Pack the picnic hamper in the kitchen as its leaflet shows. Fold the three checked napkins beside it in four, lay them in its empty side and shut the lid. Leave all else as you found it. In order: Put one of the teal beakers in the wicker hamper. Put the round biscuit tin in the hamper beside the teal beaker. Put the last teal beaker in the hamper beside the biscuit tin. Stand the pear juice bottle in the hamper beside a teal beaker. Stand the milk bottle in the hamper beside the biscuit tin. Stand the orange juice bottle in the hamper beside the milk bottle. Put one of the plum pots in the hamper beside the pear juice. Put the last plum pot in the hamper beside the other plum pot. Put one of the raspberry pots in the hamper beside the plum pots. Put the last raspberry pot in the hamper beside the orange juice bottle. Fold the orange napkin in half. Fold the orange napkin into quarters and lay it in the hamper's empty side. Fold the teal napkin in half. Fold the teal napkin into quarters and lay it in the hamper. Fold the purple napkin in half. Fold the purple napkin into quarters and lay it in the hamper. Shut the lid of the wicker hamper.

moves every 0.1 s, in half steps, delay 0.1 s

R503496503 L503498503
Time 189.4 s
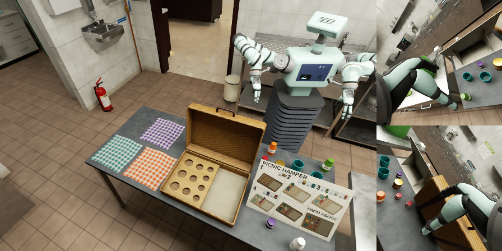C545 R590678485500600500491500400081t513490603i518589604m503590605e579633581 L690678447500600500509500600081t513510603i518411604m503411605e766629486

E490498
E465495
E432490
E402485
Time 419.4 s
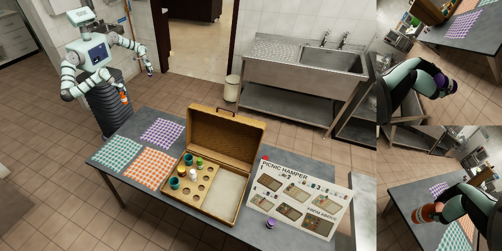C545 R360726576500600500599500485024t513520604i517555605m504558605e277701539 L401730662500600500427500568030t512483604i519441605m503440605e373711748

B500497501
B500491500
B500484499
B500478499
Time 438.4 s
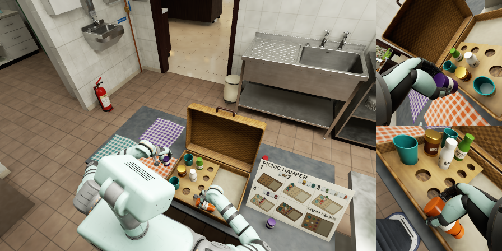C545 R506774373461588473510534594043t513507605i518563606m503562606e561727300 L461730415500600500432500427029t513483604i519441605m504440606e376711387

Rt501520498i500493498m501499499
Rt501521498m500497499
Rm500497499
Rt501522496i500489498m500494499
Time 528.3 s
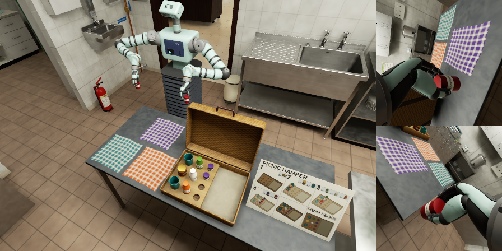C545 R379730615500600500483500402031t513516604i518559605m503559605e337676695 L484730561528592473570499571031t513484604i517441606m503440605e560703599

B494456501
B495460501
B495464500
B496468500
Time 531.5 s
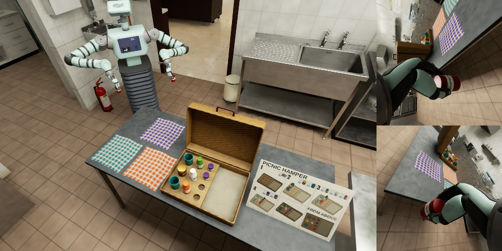C545 R344730598500600500561500420031t514516605i518559605m504559605e256676622 L454730639539592502495500600031t513484604i517441606m503440605e478704720

B504439581
B504440579
B504442577
B504444574
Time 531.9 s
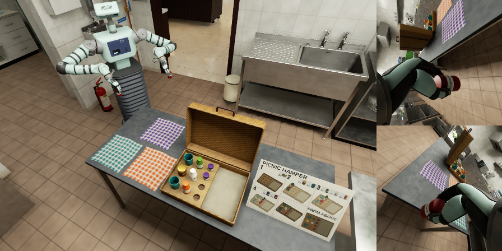C545 R348730587500600499579500438031t514516605i518559605m504559605e257676588 L445730654537592512470500595031t513484604i517441606m503440605e447704739

B504446571
B503449567
B503452563
B503456559
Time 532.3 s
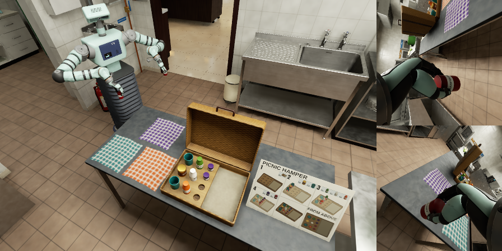C545 R354730578500600500590500457031t514516605i518559605m504559605e265676559 L434730665534592520450500586031t513484604i517441606m503440605e417704749

B502459555
B501463549
B501467543
B501471537
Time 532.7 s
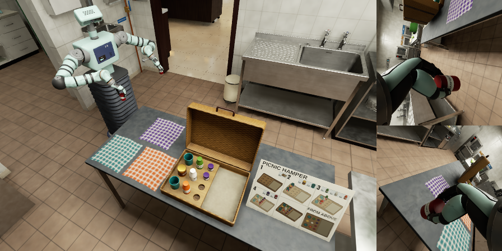C545 R360730573500600500596500473031t514516605i518559605m504559605e276676539 L424730672530592525436499577031t513484604i517441606m503440605e393703752

B501476531
B501481525
B500486518
Rt500522494 B500491511
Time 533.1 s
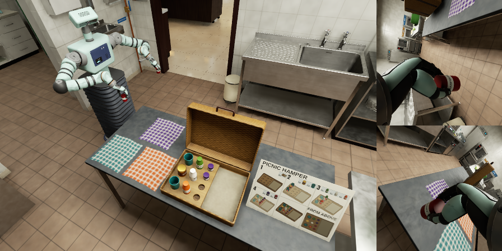C545 R364730570500600500599500483031t514516605i518559605m504559605e283676528 L418730675527592528428499570031t513484604i517441606m503440605e379703751

B500496505
B500497501
B500493500
B500487500
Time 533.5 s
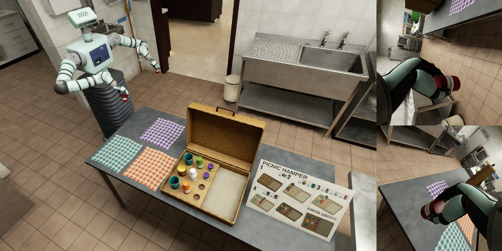C545 R365730570500600499599500485031t512516605i518559605m504559605e285676525 L416730676526592529427500568031t513484604i517441606m503440605e376703751

R495498494 B500480500
B500473500
B500467500
B500462500
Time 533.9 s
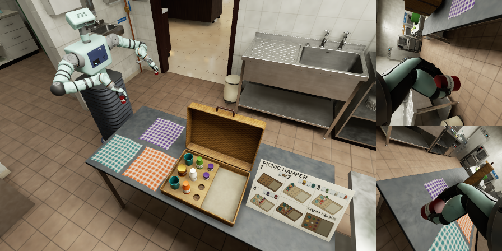C545 R361730562500600499599500485031t512516605i518559605m504559605e281676517 L413730668526592529427500568031t513484604i517441606m503440605e372704743

Rt503521495i498487497 B500456500
B500451500
B500447500
B500443501
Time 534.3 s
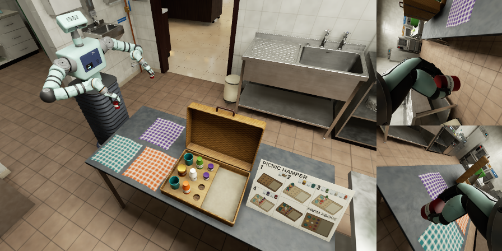C545 R353730545500600499599500485031t513516605i517560605m504559605e273676500 L405730651526592529427500568031t513484604i517441606m503440605e364703726

B500439501
Rt501522494m501493498 B500435500
B500434500
B500432500
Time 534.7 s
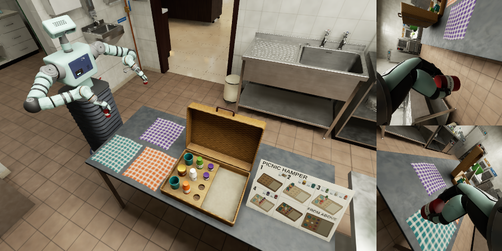C545 R343730524500600499599500485031t514516605i517560606m504559605e261676476 L394730630526592529427500568031t513484604i517441606m503440605e352703701

B500430500
B500429501
B500428501
B500429500
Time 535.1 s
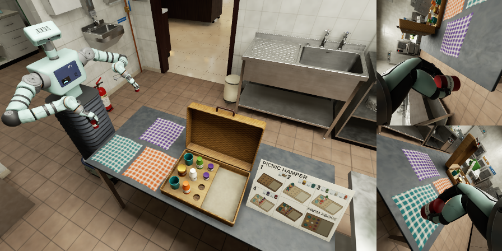C545 R328730492500600499599500485031t514516605i517560606m504560605e248676448 L379730599526592529427500568031t513484604i517441606m503440605e338703673

B500430500
B500432500
Rt500521494 B500433500
B500436501
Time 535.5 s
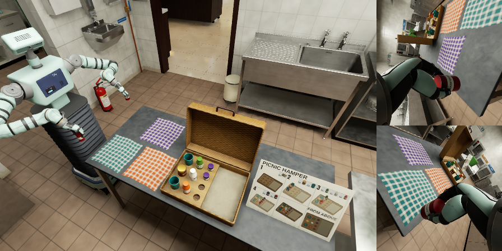C545 R314730464500600500599500485031t514516605i517560606m504560605e235676419 L365730570526592529427499568031t513484604i517441606m503440605e325703645

B500439501
B500443500
B500447500
B500452500
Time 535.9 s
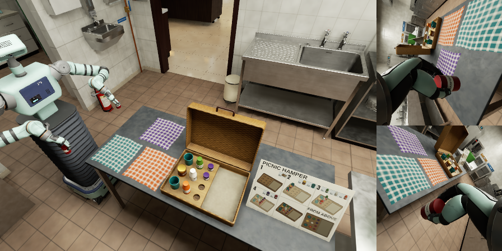C545 R303730439500600500599500486031t513516604i517560606m504560605e223676394 L354730545526592529427499568031t513484604i517441606m503440605e313703621

B500457500
B500462500
B500468500
B500474501
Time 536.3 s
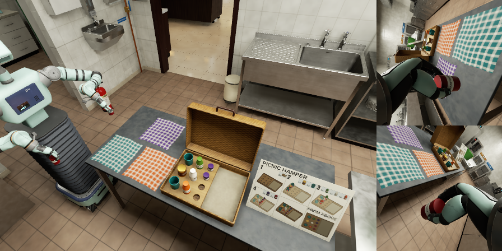C545 R294730421500600500599500486031t513516604i517560606m504560605e215676377 L345730527526592529427499568031t513484604i517441606m503440605e305703603

B500479501
B500486500
B500492500
hold
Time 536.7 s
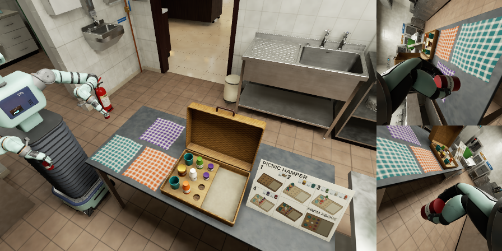C545 R290730412500600500599500486031t513516604i517560606m504560605e211676368 L341730519526592529426499568031t513484604i517441606m503440605e300703594

hold
hold
hold
hold
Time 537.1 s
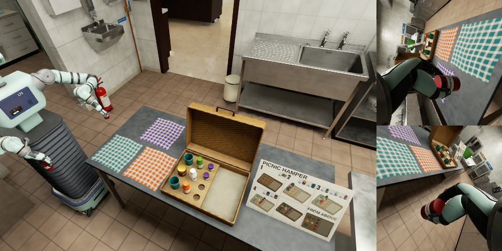C545 R290730413500600499599500486031t513516604i517560606m504560605e211676367 L341730519526592529426500568031t513484604i517441606m503440605e300703594

hold
B500499501
B500496506
B500491512
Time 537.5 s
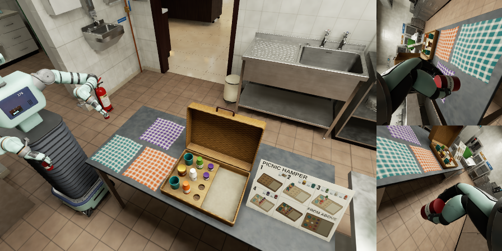C545 R290730412500600499599500486031t513516604i517560606m504560605e211676367 L341730519526592529426499568031t513484604i517441606m503440605e300703594

B499486519
B499481526
B499476532
B500471539
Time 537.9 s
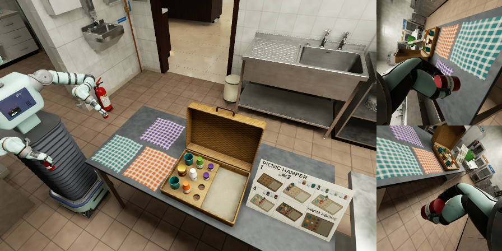C545 R293730412500600499600500492031t513516604i517560606m504560605e215676362 L337730521524592530423500563031t513484604i517441606m503440605e292703593

B500467545
B500463550
B500460555
B500456561
